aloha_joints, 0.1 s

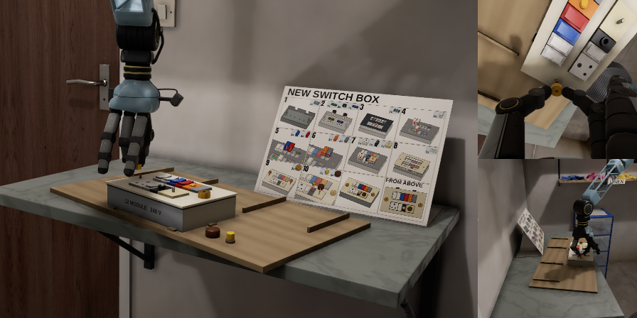R joints 58 50 54 113 -55 50 -168, 631 -182 109, -2 0 -100, -96 -26 2, 18, tips 0 -23 175, 30 103 173, 0 18 177, -30 96 176. Torso joints 529. Camera -355 -970 374, 86 46 -20, 48 -88 4
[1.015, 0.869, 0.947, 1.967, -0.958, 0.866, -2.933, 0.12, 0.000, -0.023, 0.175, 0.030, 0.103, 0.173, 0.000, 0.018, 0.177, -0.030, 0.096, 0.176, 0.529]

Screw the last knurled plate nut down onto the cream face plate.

[1.013, 0.866, 0.942, 1.971, -0.968, 0.857, -2.926, 0.02, 0.000, -0.014, 0.173, 0.030, 0.108, 0.170, 0.000, 0.006, 0.172, -0.030, 0.096, 0.176, 0.529]
